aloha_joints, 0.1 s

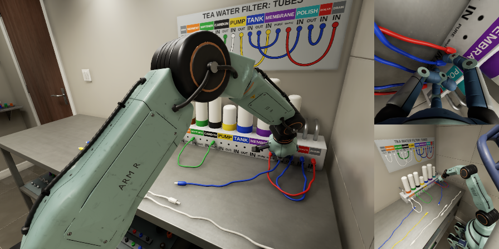R joints 25 31 83 41 29 -56, 645 -227 48, 59 2 -81, 81 2 59, 31, tips 0 29 102, 18 11 146, -18 11 147. Torso joints 164. Base. Camera -52 -248 430, 80 49 -35, 50 -86 -6
[0.428, 0.533, 1.443, 0.722, 0.505, -0.979, 0.22, 0.000, 0.029, 0.102, 0.018, 0.011, 0.146, -0.018, 0.011, 0.147, 0.164, 0.000, 0.000, 0.000]

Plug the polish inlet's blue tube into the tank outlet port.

[0.429, 0.495, 1.479, 0.744, 0.523, -1.026, 0.22, 0.000, 0.029, 0.103, 0.018, 0.011, 0.146, -0.018, 0.011, 0.147, 0.164, 0.000, 0.000, 0.000]
